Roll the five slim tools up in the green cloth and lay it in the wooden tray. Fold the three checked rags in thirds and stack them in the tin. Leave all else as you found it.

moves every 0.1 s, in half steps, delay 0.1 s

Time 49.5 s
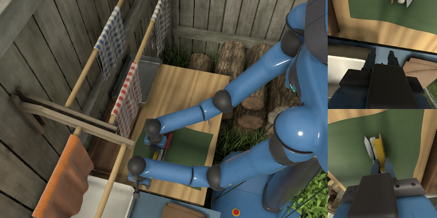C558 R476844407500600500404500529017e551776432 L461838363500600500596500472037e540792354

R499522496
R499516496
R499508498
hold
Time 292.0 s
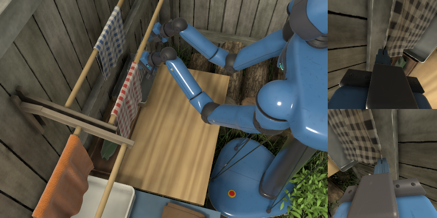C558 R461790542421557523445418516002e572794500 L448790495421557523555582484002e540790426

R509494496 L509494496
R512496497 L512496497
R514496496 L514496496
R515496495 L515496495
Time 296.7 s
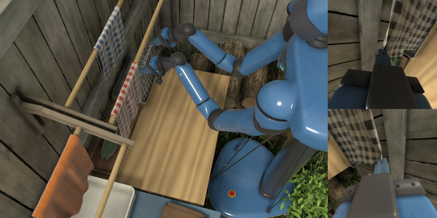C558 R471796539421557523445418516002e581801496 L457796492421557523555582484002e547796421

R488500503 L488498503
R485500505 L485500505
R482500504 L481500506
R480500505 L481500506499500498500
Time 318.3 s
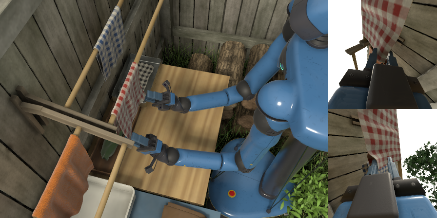C558 R469754429432430478574436479023e584804465 L455758383435424503426564521023e573813379

R500500500500500500480 L500498500500500500490
L500498500500500500494
L500498500500500500494
L500500500500500500495
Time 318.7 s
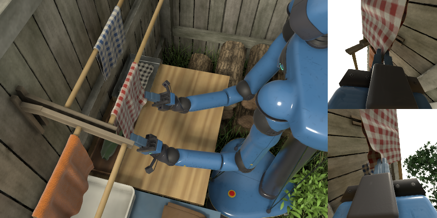C558 R468754429432430478574436479002e584804465 L455758383435424503426564521010e573813379

L500500500500500500495
L500500500500500500495
hold
hold
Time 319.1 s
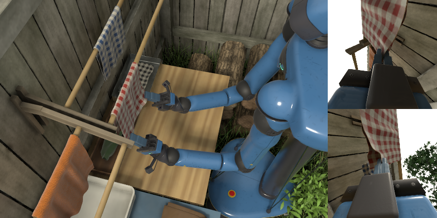C558 R468754429432430478574436479002e584804465 L455758383435424503426565521010e573813379

hold
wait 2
R502500504 L502498504
R500500511 L500498511 B499502502
R500500520500502500500 L498500521500502500500 B498504504
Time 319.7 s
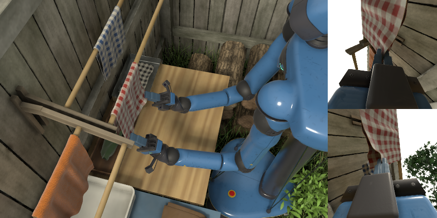C558 R469755429432430478574436479002e584804465 L455758384435424503426565521010e573813379

R502500523 L496500526 B497506506
R502500530500504500500 L496500530500504500500 B496508507
R500498539 L494500542 B495509509
R500498546500504500500 L494500548500504500500 B494511510
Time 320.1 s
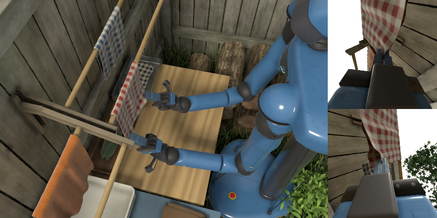C558 R468755429432430478574436479002e585805463 L455758384435424503426564521010e572813375

R500498552500506500500 L494500552500506500500 B493512512
R501500556500506500500 L493500557500506500500 B493513512
R501500556500506500500 L493498559500506500500 B493513513
R501498558500506500500 L492498561500506500500 B493513513
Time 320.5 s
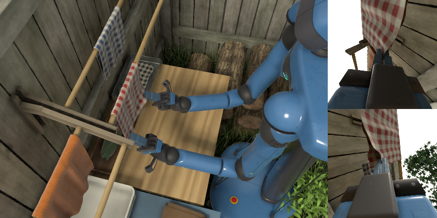C558 R469755429432430479573436478002e586806461 L455758384435424503426564521010e572813370

R500500558500506500500 L491500561500506500500 B493513513
R502500557 L494500560 B493513513
R503498556499504503500 L495500557498504501500 B493513513
R500498551501506502500 L493498553498506501500 B493512512
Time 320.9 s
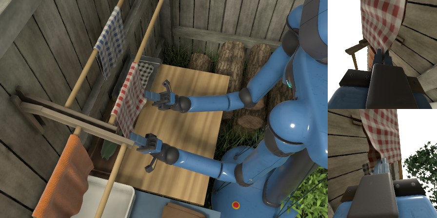C558 R469755429433429478574436479002e586807455 L455758384435424503426564520010e570812362

R500500544500506500500 L495498548500506500500 B494511510
R500500540 L497500543500504500500 B495509509
R501500535500502500500 L496500535 B496508507
R500500527500502500500 L496498528500502500500 B497506506
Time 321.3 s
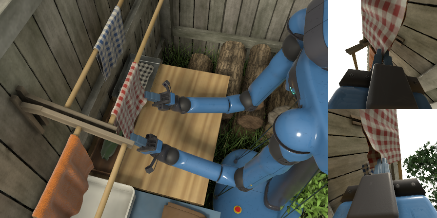C558 R469754429433429478574436479002e587808453 L455758384435424503426564521010e570811359

R499500519 L498498520500502500500 B498504504
R500500508500502500500 L499500511500502500500
R501500504 L499500504
hold
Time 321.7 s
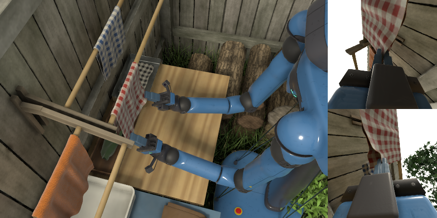C558 R468755429432430479574436478002e587808451 L455758384435424503426564521010e569811357

hold
hold
hold
R502502499499500498500 L502502499498502499500
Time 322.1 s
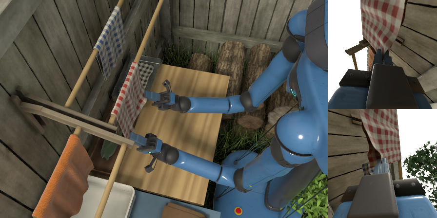C558 R468755429432430479574436478002e587808451 L455758384435424503426564521010e569811357

R502506499496502495500 L502506499496504495500
R504512499495502489500 L504510499493506490500
R506516498494502485500 L508516498490508486500
R510522497492502481500 L510520497487508483500
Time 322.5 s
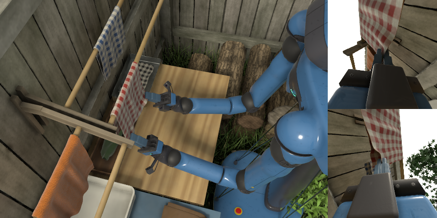C558 R469757429428433481570431480002e589808451 L456760384431428509431569521010e571812356

R510526497491500478500 L510524497486508479500
R510530497492498473500 L510528497486506475500
R510534499493498469500 L509532495488502472500
R512538499494496466500 L512534497489500470500
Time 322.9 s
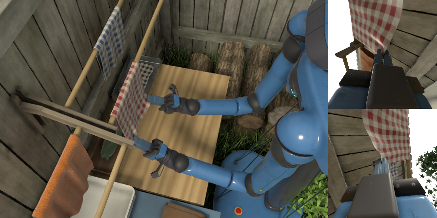C558 R471764429415449485553417485002e598811451 L458767383419445520447583515008e582813353

R512538497494494466500 L513536496490500467500
R512540497492494467500 L513536496492500467500
R512540497493494469500 L512538497493500469500
R512540497493496469500 L512538497491500469500
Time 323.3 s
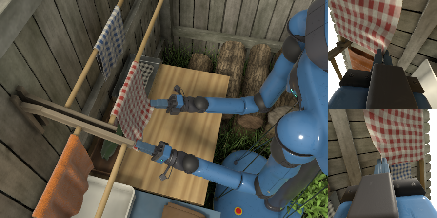C558 R474773428406470482532406491002e605812452 L461775382408467523469595509008e590813351

R512540497493496469500 L512538497491500469500
R512542497492496471500 L512538497492500471500
R512544497492498471500 L513540496492500473500
R513546496491500469500 L513542496492500471500
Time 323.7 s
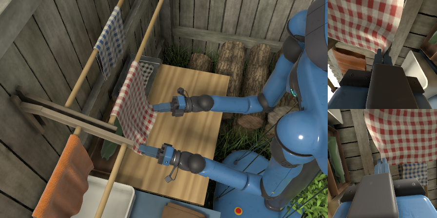C558 R476782427402491481510401497002e608813453 L463783382403490524490599503008e594813350

R513550496491502469500 L513548496491500469500
R513554496491502469500 L513550496491500469500
R515556496491502469500 L513550496491500469500
R517556495493504469500 L515552496491500469500
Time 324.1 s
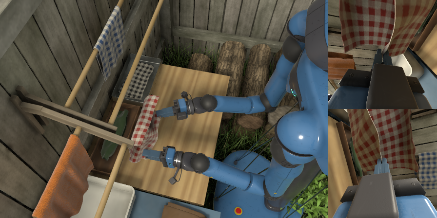C558 R480794426402513482486401504002e611813453 L466794381404514524514599496008e596813349

R517556495493504471500 L517554495492500471500
R517554495492504471500 L519552494492500473500
R519554494494504473500 L519552494492500473500
R523554493495502474500 L521552494493500475500
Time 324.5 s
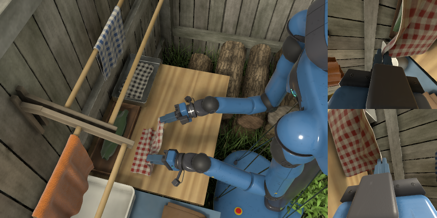C558 R483804425406530484468406510002e611813453 L470805380408533522532594491008e597813349

R525554493495502476500 L523552493493500477500
R527554492496502478500 L527554492493500477500
R529554492496504478500 L531556491494500479500
R531554491496504478500 L533554490494500481500
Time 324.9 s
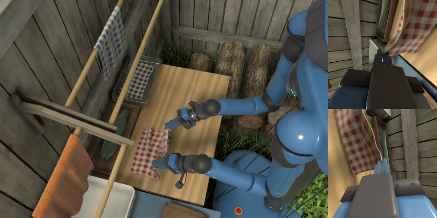C558 R489818424413547485451414514002e614813454 L476818378417551520549586486008e599812348

R535554490496502478500 L533552490494500481500
R535552492496502480500 L535552490494500481500
R536548489494502481500 L536548489494500481500
R536544489495500483500 L537544491495500483500
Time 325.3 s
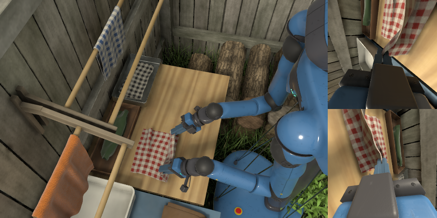C558 R497830421421559485439423518002e618813455 L484829376425564518561577482008e603812348

R536538489497500482500 L537538491495500483500
R538534489497502482500 L538534489497500484500
R542530488497502484500 L542532488497500484500
R547530488497500484500 L546530487495500483500
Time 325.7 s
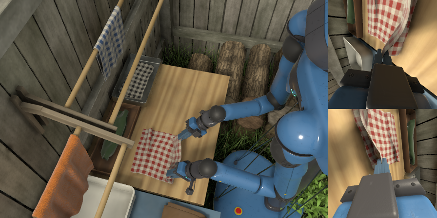C558 R504837419428567484431431520002e620813456 L491837374432572516569570480008e607811347

R549530488495500483500 L548528486495500483500
R552530485494502481500 L552528485495500483500
R554526484497502482500 L554528484495500483500
R554524484497500484500 L552526485496500485500
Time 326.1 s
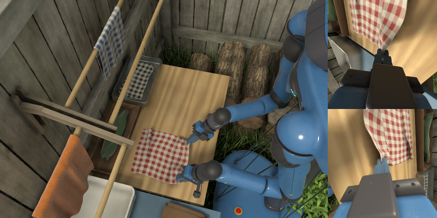C558 R515843416437575482423441523002e624813458 L502843370442581513578559478008e612809346

R552524485496500485500 L550524485496500485500
R548522486496500485500 L548522486496500487500
R542520488498500486500 L544520487497500488500
R536516489499500488500 L538516489497500488500
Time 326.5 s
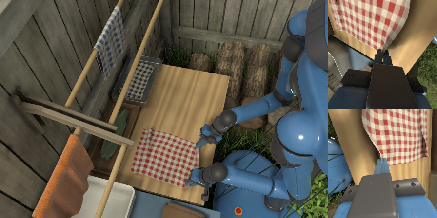C558 R526848413446582481417450524002e629812460 L513848367451587510583550476008e619807345

R531514491497500490500 L531514491497500490500
R523510493498500494500 L521510494498500494500
R513506496499500496500 L513506496499500496500
R506502498 L508502498
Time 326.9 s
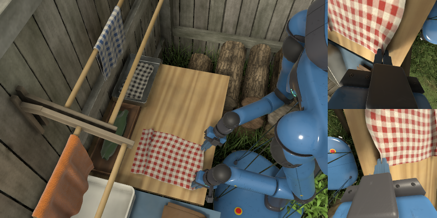C558 R533851411451585480414456525002e631812462 L519851365457590509586544475007e623805344

R502500499
hold
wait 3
L498500501
hold
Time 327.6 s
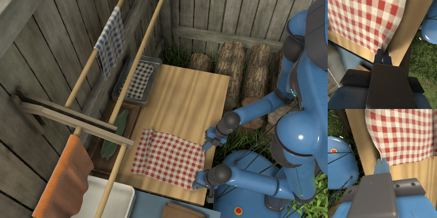C558 R533851411451585480414456525002e631812463 L520851365457590509586544475007e623805344

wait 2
R502498499500500500511 L502498499500500500507
R502498499500500500524 L504496499500500500521
R504496499 L504496499
R504492499500500500525 L504494499
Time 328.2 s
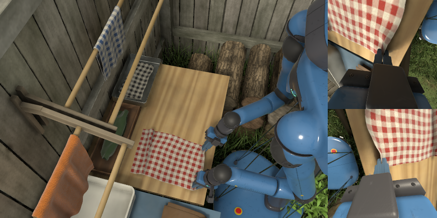C558 R533851411451585480414456525002e631812463 L520851365457590509586544475007e623805344

R504486499 L504486499
R504482499499500498510 L502480499
R504476499 L502476499
R502470499501500498500 L502472499499500498500
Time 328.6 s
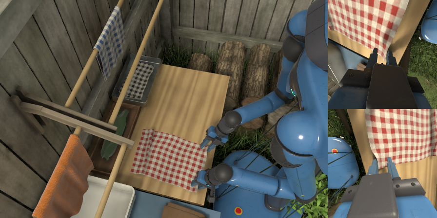C558 R534848411451585480414456525029e631812463 L521848365457590509586544475028e624805344

R502474501 L502474499
R501482502501502498500 L500482500499500498500
R495492504502504493500 L494490502500500494500
R487498504507504490500 L485496504500502492500
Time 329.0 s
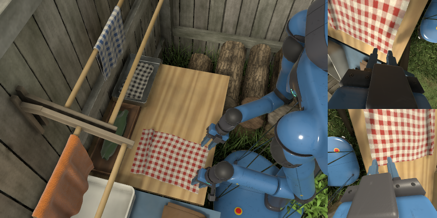C558 R535843411452586481413457525029e629812462 L521843365458590509587543475028e622806344

R476500509510506485500 L473500508499502488500
R466500512513508482500 L464502513497502484500
R462500513515510479500 L456500515497504482500
R460500514512510478500 L454500515497504482500
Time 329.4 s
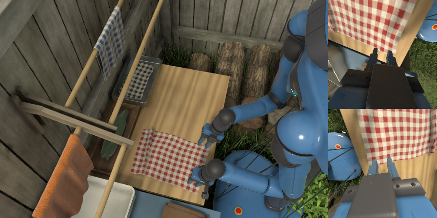C558 R529843413463592490410466527029e616813454 L515843367468594508590533473028e606811348

R463500515510508478500 L459500516495502483500
R467500514508506479500 L463500515496502485500
R470502513505506480500 L466502512496504485500
R472508512503504480500 L468508511496504485500
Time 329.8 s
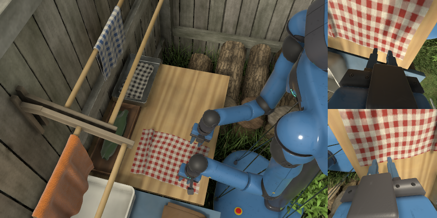C558 R521843416478598499407480530029e601811448 L505843370480598506593520470028e588813351

R472516512503504482500 L468516511495504483500
R474522510501504483500 L470524511495502483500
R476526509499502484500 L472526510496502485500
R478526509500502485500 L476524509496502487500
